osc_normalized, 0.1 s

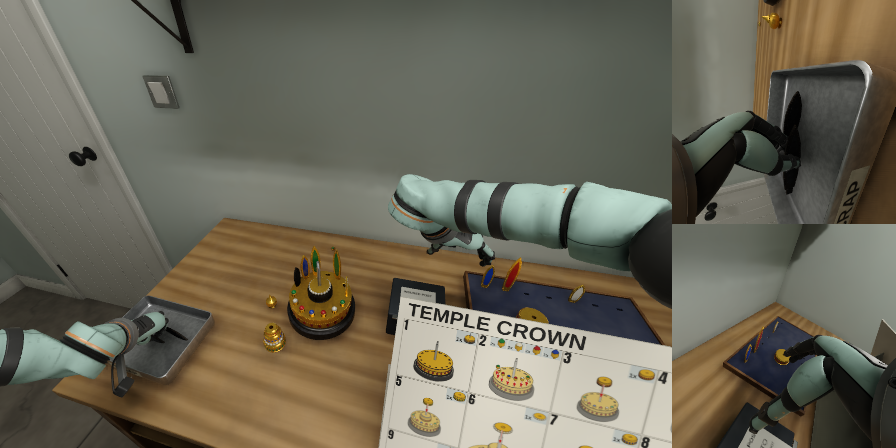R 610 -89 196, 37 0 -93, 1 -100 0, 81, tips 13 -10 103, 18 89 104, 3 90 105. L 382 531 27, 14 52 -84, -97 26 0, 2, tips 14 -30 105, 20 -45 106, 5 -44 106. Base. Head 15 31. Camera 131 26 596, 78 22 -59, 26 -97 -2

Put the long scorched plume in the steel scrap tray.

[0.000, 0.000, 0.000, 0.000, 0.000, 0.000, -1.00, 0.000, 0.000, 0.000, 0.000, 0.000, 0.000, 0.000, 0.000, 0.000, 0.001, 0.000, 0.086, 0.000, 0.000, 0.000, 0.86, 0.000, 0.011, 0.000, 0.001, -0.010, 0.001, 0.000, 0.000, 0.000, 0.000, 0.000, 0.000, 0.000, 0.000]
